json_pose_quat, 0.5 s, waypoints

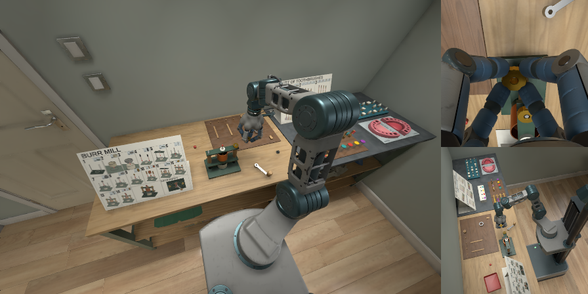R 487 -135 1008, -1 1 -100, -69 73 1, 23, tips 0 -21 157, 21 0 157, 0 20 157, -21 0 157. Base. Head -15 50. Camera 14 143 1561, 62 -17 -76, -26 -97 0
{"arm": {"position": [0.487, -0.135, 1.008], "rotation": [0.002, 0.369, -0.929, -0.004], "gripper": 0.023, "thumb": [0.000, -0.021, 0.157], "index": [0.021, 0.000, 0.157], "middle": [0.000, 0.020, 0.157], "ring": [-0.021, 0.000, 0.157]}, "base": [0.000, 0.000, 0.000], "head": [-0.264, 0.871]}

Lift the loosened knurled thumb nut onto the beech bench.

{"arm": {"position": [0.489, -0.161, 0.895], "rotation": [0.000, 0.146, -0.989, -0.003], "gripper": 0.008, "thumb": [0.000, -0.011, 0.152], "index": [0.003, -0.001, 0.148], "middle": [0.000, 0.004, 0.148], "ring": [-0.003, -0.001, 0.148]}}
